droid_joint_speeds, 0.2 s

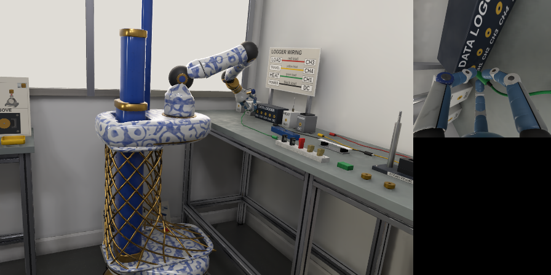R joints 17 64 68 110 63 -70 110, 608 212 903, 69 -8 -72, -72 9 -69, 14, tips 0 -20 147, 10 3 144, -15 3 147. Torso joints 525. Base. Camera -533 -1438 1190, 45 86 -23, 89 -44 7

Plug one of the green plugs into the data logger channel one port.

[-0.03, 0.03, -0.03, -0.09, -0.02, 0.04, -0.04, 1.00, 0.000, 0.000, 0.000, 0.000, 0.000, 0.000, 0.000, 0.000, 0.000, 0.000, 0.000, 0.000, 0.00]
